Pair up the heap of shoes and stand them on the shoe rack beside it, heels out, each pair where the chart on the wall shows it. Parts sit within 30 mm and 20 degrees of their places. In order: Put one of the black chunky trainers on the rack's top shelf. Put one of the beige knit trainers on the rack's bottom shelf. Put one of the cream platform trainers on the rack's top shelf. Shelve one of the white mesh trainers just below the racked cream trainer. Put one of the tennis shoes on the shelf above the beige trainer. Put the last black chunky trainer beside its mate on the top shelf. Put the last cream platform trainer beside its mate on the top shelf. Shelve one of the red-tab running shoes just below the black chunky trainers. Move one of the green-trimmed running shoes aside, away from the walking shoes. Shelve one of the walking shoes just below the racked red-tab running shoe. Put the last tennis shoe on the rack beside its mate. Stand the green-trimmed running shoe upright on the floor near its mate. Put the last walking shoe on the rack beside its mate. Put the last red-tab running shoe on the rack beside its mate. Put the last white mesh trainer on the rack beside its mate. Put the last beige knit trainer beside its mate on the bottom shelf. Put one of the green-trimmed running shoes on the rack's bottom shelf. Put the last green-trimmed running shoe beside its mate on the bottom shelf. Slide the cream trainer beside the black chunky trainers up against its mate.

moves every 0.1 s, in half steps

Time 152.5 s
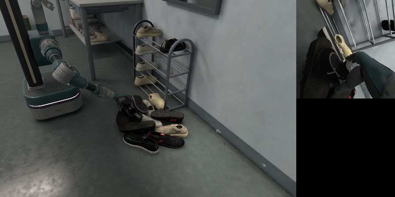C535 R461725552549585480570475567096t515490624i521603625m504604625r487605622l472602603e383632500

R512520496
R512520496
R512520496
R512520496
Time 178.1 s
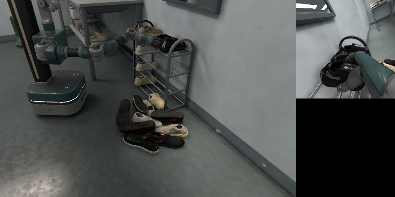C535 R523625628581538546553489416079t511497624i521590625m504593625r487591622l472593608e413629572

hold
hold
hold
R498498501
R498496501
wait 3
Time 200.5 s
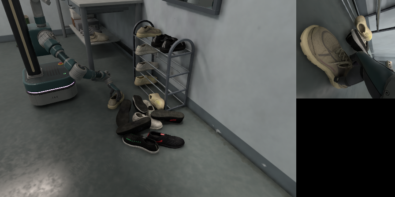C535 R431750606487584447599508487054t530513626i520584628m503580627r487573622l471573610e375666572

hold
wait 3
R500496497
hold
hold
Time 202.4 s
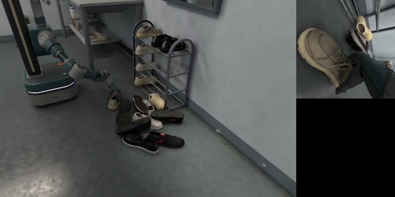C535 R431749606487584448599507488096t513490623i521602626m504600625r487601621l473598606e375666572

Ri500504499l499503499
R500496503t502499500i500503499m500505500r500504500l499505497
R502472512t502495498i500506497m500508499r500508499l499507496
R505446525t502496499l500506496
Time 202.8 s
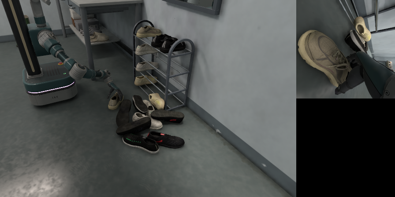C535 R431746608487584448599507488096t515487623i521603625m504606625r487607621l472604602e375666572

R508424535501500502500
R506416539507498505500
R490406539524496511500e506454472
R475406536544496519500e493438447
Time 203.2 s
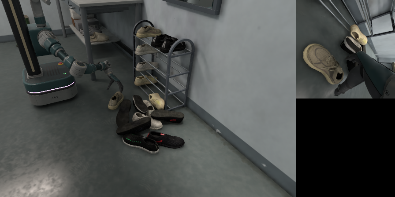C535 R430728616484589458599514491096t515486622i521603625m504608624r487608621l472606601e377659570

R464414522555496520500
R458428508559496519500
R454442491561498515500
R456454477562502509500
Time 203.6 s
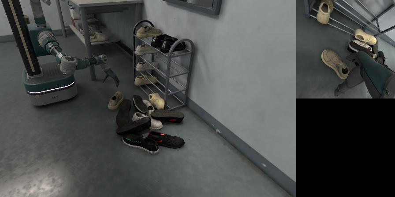C535 R421714619474596497596526503096t515486622i521603625m504608624r487609621l472606600e369644553

R460470463562506504500
R464482455561510499500
R472498446562514494500
R479510440559518491500
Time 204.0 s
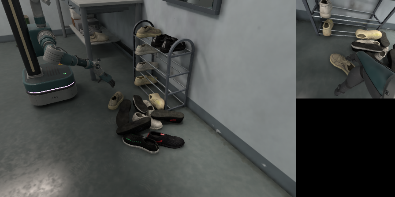C535 R414712611478589539597521507096t515486622i521603625m504608624r487609621l472606600e354622541

R492518445544518490500
R500522456528518490500
R502524468521514491500e511492507
R502524470519512492500e519494511
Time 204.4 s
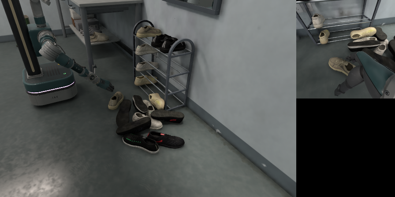C535 R415715604488581558599514500096t515486622i521603625m504608624r487609621l472606600e352615540

R499528470519512492500e516506507
R508548465523520487500e515544503
R517572461527526483500
R522582467525526483500
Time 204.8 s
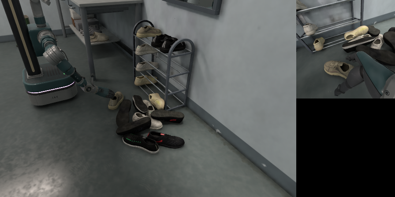C535 R418727596506568573599505487096t515486622i521603625m504608624r487609621l472606600e355623542

R522574480517524486500
R515544490508516491500
R505516496
R502500499
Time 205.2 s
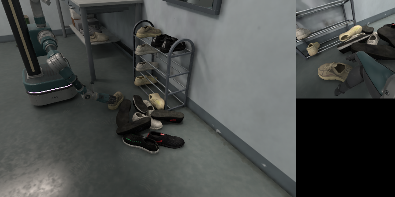C535 R421734594517564575598500478096t515486622i521603625m504608624r487609621l472606600e357635543

R501500502500500500500
hold
hold
R510520497512500498500
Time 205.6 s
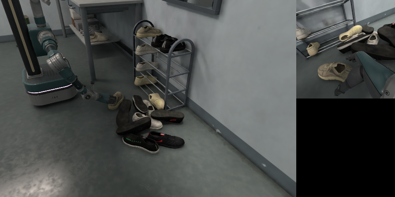C535 R422735594517563576598500478096t515486622i521603625m504608624r487609621l472606600e357635543

R519544492523500497500
R517552496526500497500
R517540502520502496500
R514532504513502497500
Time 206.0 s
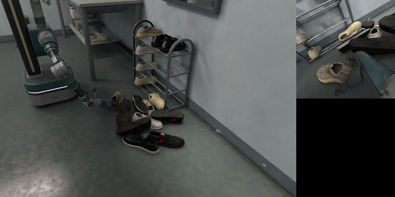C535 R426743593518550585598501478096t515486622i521603625m504608624r487609621l472606600e357650547

R511528507509500498500
R509522511507500499500
R509518514
R509516514
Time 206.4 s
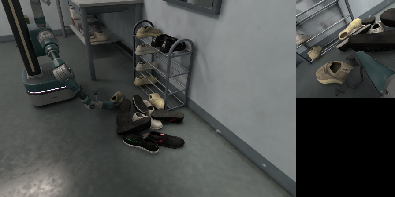C535 R428748595518545587598502479096t515486622i521603625m504608624r487609621l472606600e358658550

R508516517
R505514519
R504512520
R503506513
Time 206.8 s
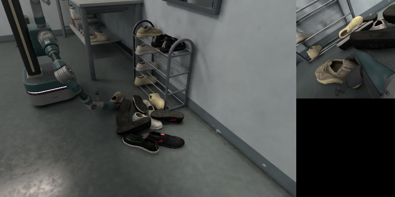C535 R429752599518545587598502478096t515486622i521603625m504608624r487609621l472606600e358662552

hold
hold
hold
Rt502516502i501503499m500484501r500489502l499494504
Rt503523503i501491502m500481501r500481503l497484507
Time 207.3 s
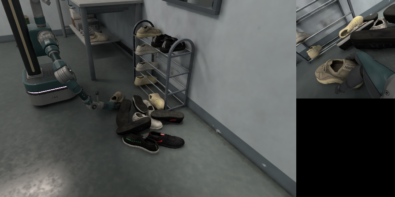C535 R429752600519545587598502478090t517495624i521603625m504598625r487602622l471603603e358662553

Rt504530502i501483504m500483501r499481503l495484507
Rt503526500i500485503m500486501r499481501l498484505
Rt503520499m500486501r500482499l501484503
Rt503528497i500497500m500485500r500482499l500483502
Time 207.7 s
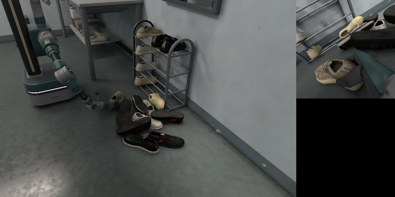C535 R430752600519545587598501478063t523508626i522586629m503588627r486586624l470582610e358662553

Rt501534496i500497500m500487499r501482498l501484501
Rt496534496i500496500m500490499r502482498l502484500
Rt492532496i500493500m501490499l504485499
Rt489531496i500492500l504487499
Rt488532496m502492500
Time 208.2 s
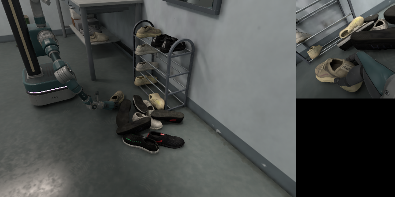C535 R430751600519545587598501479061t528509626i522583629m502586627r485582624l469576610e358662553

hold
R497498500
R496478498
R492456496
R488438492
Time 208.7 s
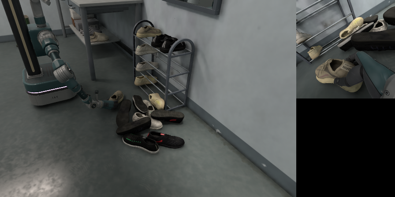C535 R429749599518546587598502478061t528508626i522583629m502585627r485582624l469575610e358658550

R477434485
R461438477
R452446472
R465466482
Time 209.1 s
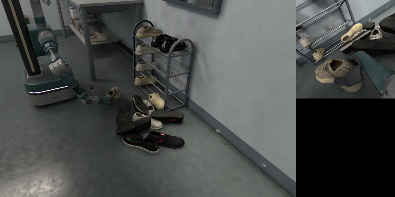C535 R421736595519546587598502478061t528508626i522583629m502585627r485582624l469575610e356643544

R487486493
hold
hold
R503464503502500499500
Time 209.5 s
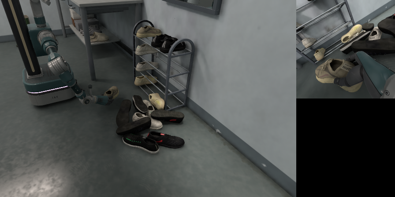C535 R420734594518546587598502478061t528508626i522583629m502585627r485582624l469575610e356642544

R504426505
R508398509
R510392515501498502500
R516382520504496505500
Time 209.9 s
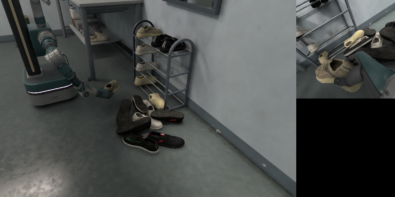C535 R421719596519546587598502478061t528508626i522583629m502585627r485581624l468575610e356625542

R517376525505492509500
R520372528503488513500
R522372531501486514500
R524372532497486513500
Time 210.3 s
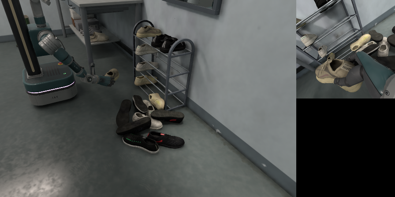C535 R424694601509546588598510485061t528508626i522583629m502585627r485581624l468575610e352603544

R525372534494488512500
R528370534489492509500
R529372536485496504500
R531372539482504497500
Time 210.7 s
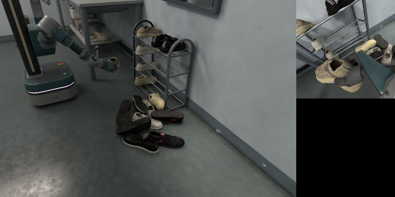C535 R430664610498553585598517491061t528508626i522583629m502585627r485581624l468575610e351579556

R534374539480514491500
R537374539482526484500e449442529
R539378538485534481500e446482487
R536394535491540479500e461536442
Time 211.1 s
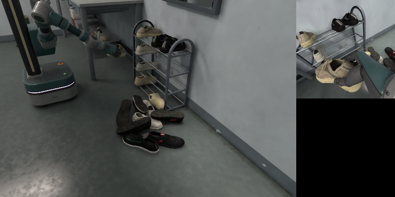C535 R437642617513563576597508477061t528508626i522583629m502585627r485581624l468575610e341565563

R535406531497542477500e489566429
R532416530504546479500
R537412529510554477500
R539416533517558476500e571544502
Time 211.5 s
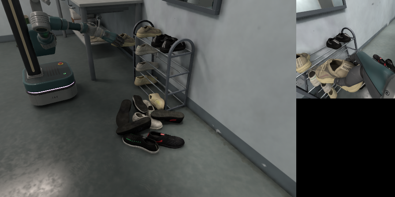C535 R446621624550559563582493443061t528508626i522583629m502585627r485581624l468575610e344577553

R545422533523558474500e588528532
R550446537524548478500e591518549
R556484540517530486500e586520552
R546508535509514492500e565520540
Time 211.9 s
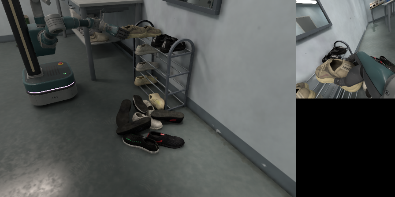C535 R458610632576543549557493418061t528508626i522583629m502585627r485581624l468575610e361581562

R522508518e534516519
Re508510501
hold
R498498501
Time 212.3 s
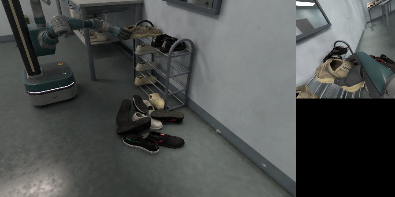C535 R461611634577542548555494417061t528508626i522583629m502585627r485581624l468575610e365582564

R498498501
hold
hold
R496496501
hold
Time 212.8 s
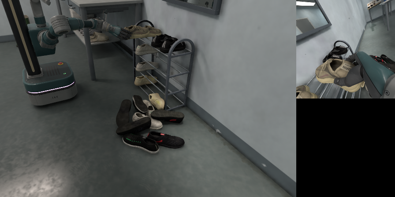C535 R461612634577542548556493417061t528508626i522583629m502585627r485581624l468575610e365582564

hold
hold
R525504515496500495500e526510520
R555512533492500493500e551522538
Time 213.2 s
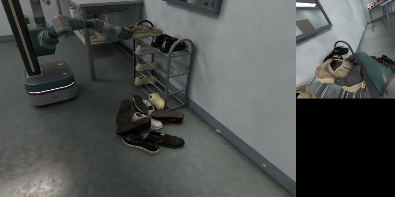C535 R464612637578541548556491417061t528508626i522583629m502585627r485581624l468575610e367583566

R572522542489498493500e563534547
R574520541490498490500e562544548
R574522541e556538553
R572522542499500496500e549524563
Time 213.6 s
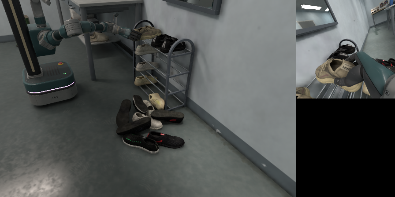C535 R481618646578541546556484419061t528508626i522583629m502585627r485581624l468575610e380590577

R572520542500500497500
R571518540
R567516538500500497500
R562510535
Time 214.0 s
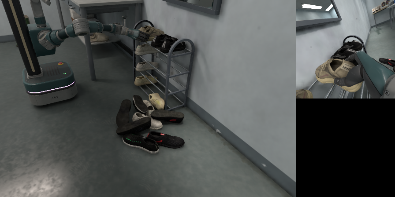C535 R496622654579541546556484419061t528508626i522583629m502585627r485581624l468575610e388592591

R554504531
R544502526
R535500521500500500500
R525502515498500501500
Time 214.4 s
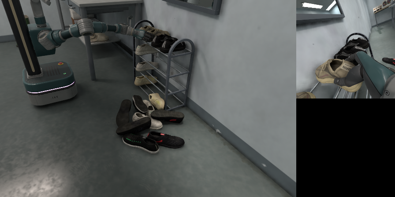C535 R505624660578542546556484419061t528508626i522583629m502585627r485581624l468575610e392596602

R515508509497500503500
R508516507498500504500
R507516505498500504500
hold
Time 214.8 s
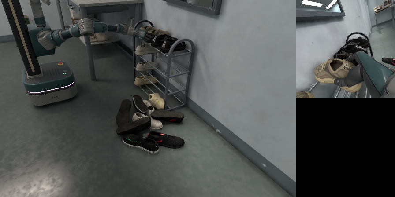C535 R505625659577544546557484419061t527508626i522582629m502585627r485581624l468575610e392596604

R505510506498502501500
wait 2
Rt488506501i500506500m500508500r500508500l501506500
Rt485489499i500512498m500516499r500518499l505504500
Rt484483498i500512498m501517499r502519498l507502500
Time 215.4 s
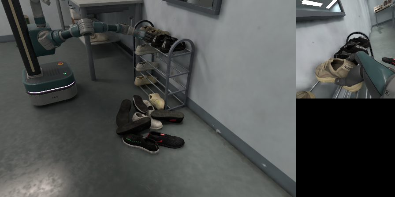C535 R506625660577544546557485419068t524508627i522589628m502593627r485589624l468580610e393597605

Rt485480496i500508498m500508499r501510498l509498501
Rt492484495i500508498m500496500r500497500l508495501
Rt499496498i501508498m500492500r499492501l504497501
Rt505511503l498503500
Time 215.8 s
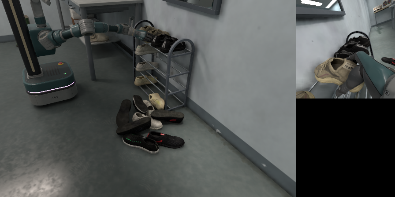C535 R507626661577544545557484419095t511486622i522595627m503596626r485595623l477579611e393597606

hold
Rt508515504i500502500r500498500l489512497
Rt510518503l488511497
Rt511520502l491511496
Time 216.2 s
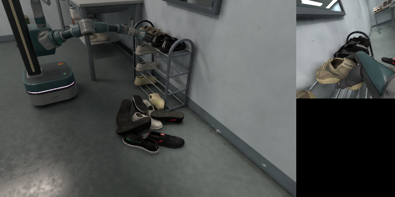C535 R506626661577544545557484419078t520503627i522598627m503594626r485591623l467590609e393597606

Rt510515500l500504499
Rt508504499i500502500m500499501l504499500
Rt506494497m500498501l504497501
R485492491t499497499m500499500l500500501
